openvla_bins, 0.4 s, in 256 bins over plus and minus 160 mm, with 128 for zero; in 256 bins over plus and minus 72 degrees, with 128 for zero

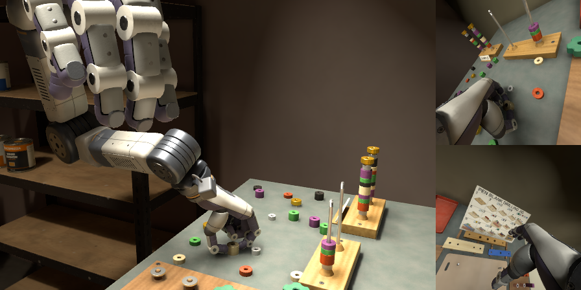R -73 -34 257, 0 97 25, 69 18 -70, 96, tips 15 -12 123, 21 106 124, 4 106 125, -13 107 122, -28 104 102. L 28 200 766, 0 97 25, -91 11 -40, 9, tips 17 -28 107, 18 -62 108, 7 -44 74, -10 -40 66, -21 -40 59. Camera 387, 0 -97 -25

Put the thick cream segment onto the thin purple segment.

128 128 128 128 128 128 255 128 128 128 128 128 128 128 128 128 128 128 128 128 128 128 128 128 128 128 128 128 0 128 125 127 129 130 127 128 128 124 128 128 125 128 128 125
